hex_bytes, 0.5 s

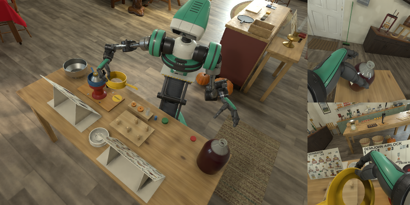R -230 842 931, 40 67 -63, -83 -3 -56, 0, tips 14 40 124, 22 51 124, 9 52 125, -10 43 56, -22 41 51. L 491 842 645, -36 59 -72, -89 0 45, 96, tips 15 12 123, 21 -106 124, 4 -106 125, -13 -107 122, -28 -104 102. Base. Camera 1182, 7 74 67, 100 -9 0

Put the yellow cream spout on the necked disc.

4729D43B38378027C0FFF80080080080A8147FF80880D7F8800800800800800800800800800800800800000800800800800800800800800800800800800800800800800800800
